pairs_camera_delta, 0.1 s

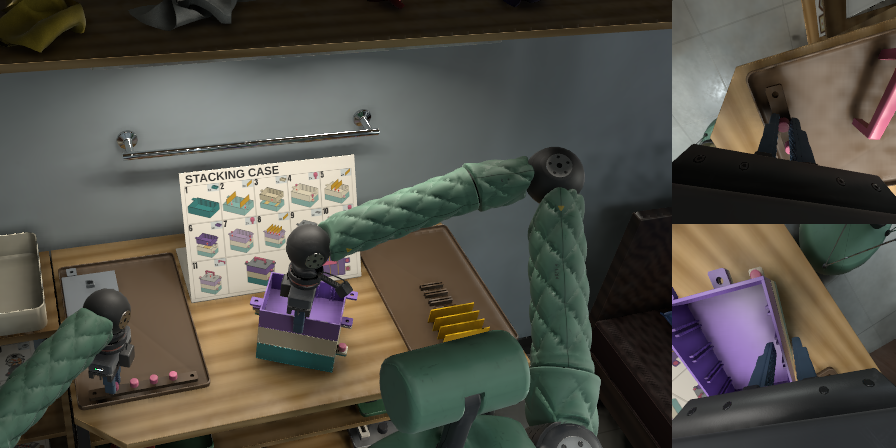R -75 203 1810, -11 76 64, -15 62 -77, 24. L -454 324 1768, -11 76 64, 16 -62 77, 15. Camera 1455, 11 -76 -64

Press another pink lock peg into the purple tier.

R: position x=+1 y=-3 z=-2 | L: position x=+0 y=-3 z=-2 grip=-15
